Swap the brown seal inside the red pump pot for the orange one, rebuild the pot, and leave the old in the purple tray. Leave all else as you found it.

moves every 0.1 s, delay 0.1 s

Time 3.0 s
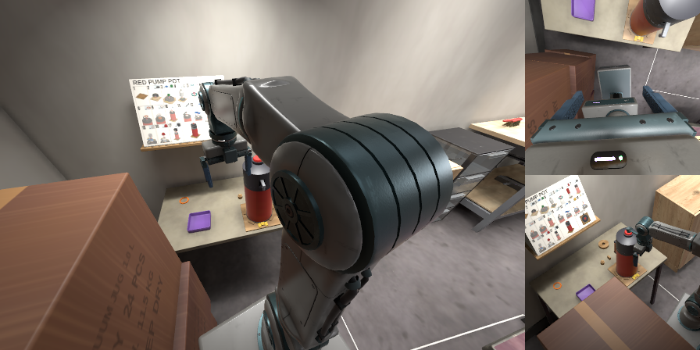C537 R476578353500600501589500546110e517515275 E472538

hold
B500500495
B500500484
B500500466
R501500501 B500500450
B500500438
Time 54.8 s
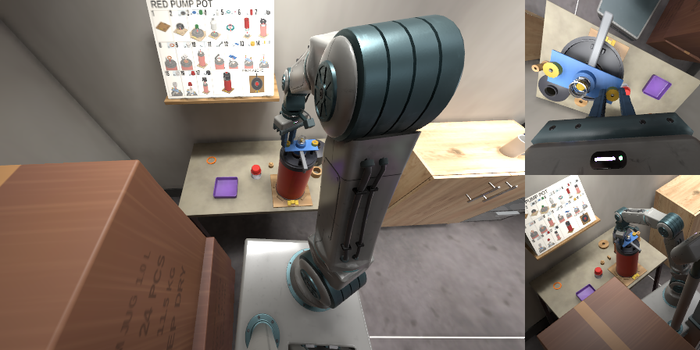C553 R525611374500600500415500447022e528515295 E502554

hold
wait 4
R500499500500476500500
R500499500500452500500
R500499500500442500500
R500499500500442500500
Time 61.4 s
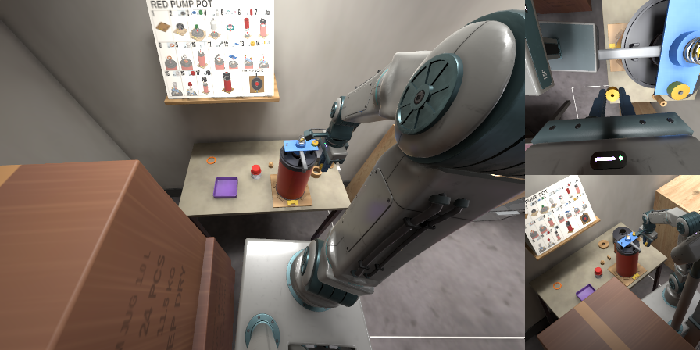C553 R559623351500600500510500600022e545512285 E502554

R524539500500549500500
R523540502500549500500
R522541503500549499500e510515539
R522543505500549499500e509518543
R521544506500549500500e510522545
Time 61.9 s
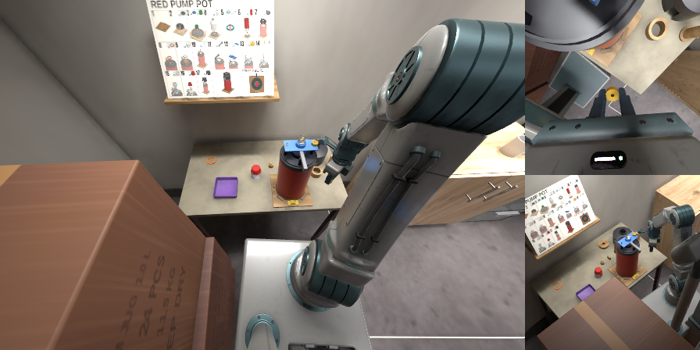C553 R571645352500600500584500554022e551518304 E502554

R522547507500548500500
R521549508500547499500
R519551509500544499500
R516552508500539500500
R511552505500531500500
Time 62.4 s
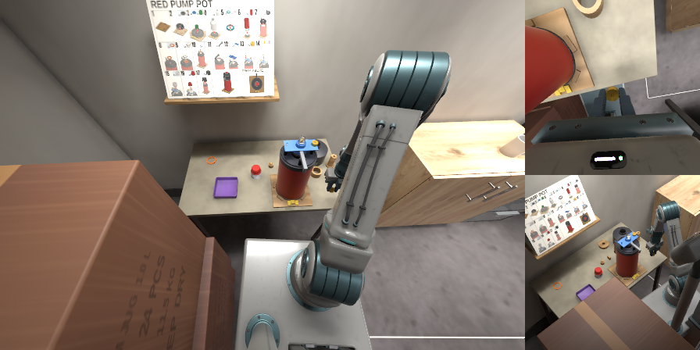C553 R582671356500600499596500473022e559536328 E502554

R506550503501522500500
R501540501501512500500
R500527500
R499513500
hold
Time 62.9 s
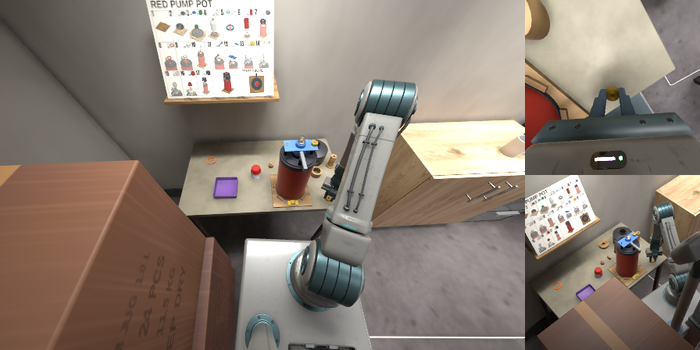C553 R585692357500600500585500448022e568550338 E502554

hold
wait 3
R500501500
R500503500
R500505500
R500506500
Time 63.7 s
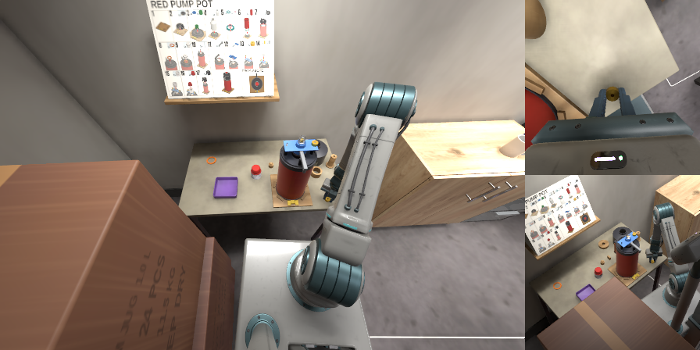C553 R585693357500600500585500448022e568550338 E502554

R500506500
R500505500
R500500500
hold
hold
